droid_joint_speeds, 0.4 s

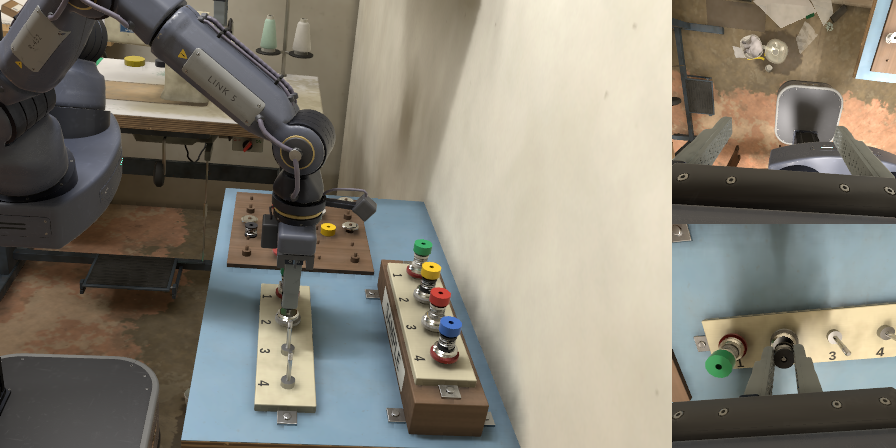R joints 26 37 -1 79 -21 57 -14, 495 -448 913, 0 0 -100, -2 -100 0, 20. L joints -21 1 -4 105 -19 80 21, 356 206 1124, 0 0 -100, 0 -100 0, 110. Torso joints 530. Base. Camera 430 -1270 1451, 13 88 -46, 99 -9 11

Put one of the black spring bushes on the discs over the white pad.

[0.01, 0.04, -0.01, 0.01, 0.00, -0.05, 0.00, 0.87, 0.00, 0.00, 0.00, 0.00, 0.00, 0.00, 0.00, 0.00, 0.000, 0.000, 0.000, 0.000]
